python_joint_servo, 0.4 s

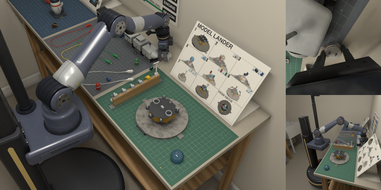R joints -17 68 41 -9 66 -119, 698 164 17, 13 -11 -98, 65 76 0, 53. Torso joints 475. Base. Camera -36 -890 1096, 33 59 -74, 87 -49 -1
arm.servo_j([-0.302, 1.189, 0.708, -0.162, 1.155, -2.079])
arm.gripper.move(0.053)
torso.move(0.475)
base.move(0.000, 0.000, 0.000)

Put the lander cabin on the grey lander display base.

arm.servo_j([-0.299, 1.168, 0.711, -0.161, 1.171, -2.083])
arm.gripper.move(0.043)
